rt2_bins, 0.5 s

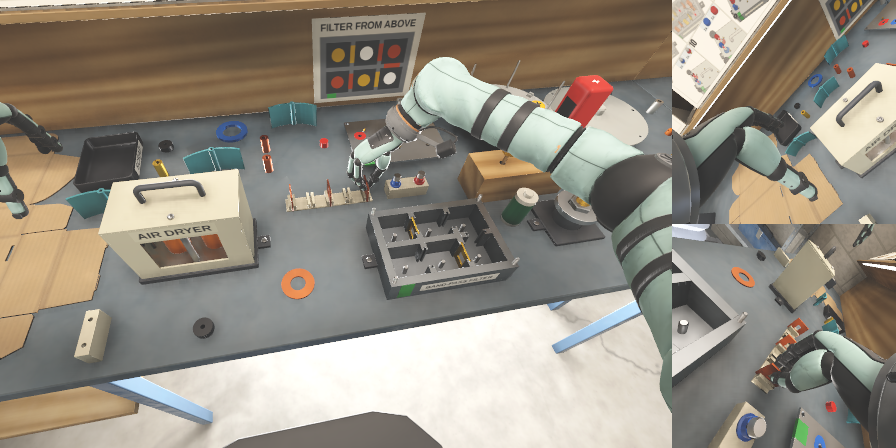R 556 -161 891, 0 0 -100, 1 100 0, 0, tips 13 34 104, 20 46 105, 5 46 105. L 459 260 1076, 0 0 -100, -100 1 0, 81, tips 13 10 103, 18 -89 104, 3 -90 105. Base. Head -10 46. Camera 143 -14 1348, 58 -13 -81, -18 -98 3

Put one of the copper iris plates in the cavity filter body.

0 123 124 153 123 129 130 255 128 126 128 128 127 127 128 127 127 128 128 128 128 128 128 0 128 128 128 128 128 128 128 128 128 128 128 128 128 128
